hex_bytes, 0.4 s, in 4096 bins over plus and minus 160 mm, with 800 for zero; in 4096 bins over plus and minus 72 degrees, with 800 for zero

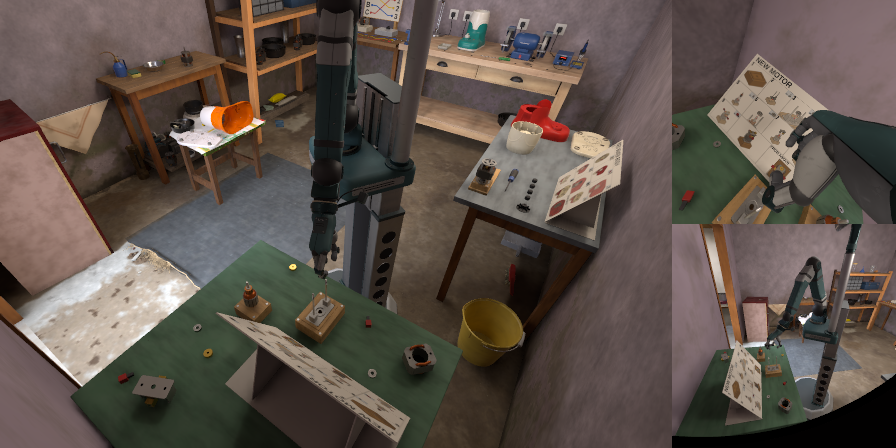R -1 638 550, 17 98 -13, -35 -7 -93, 26, tips 16 18 107, 17 75 108, 6 43 75. Base. Camera 883, 1 67 75, 100 -2 0

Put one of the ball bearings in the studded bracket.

A4A8819C879F66F4FAC8C8008247F68007D37E780080D7FE800800800
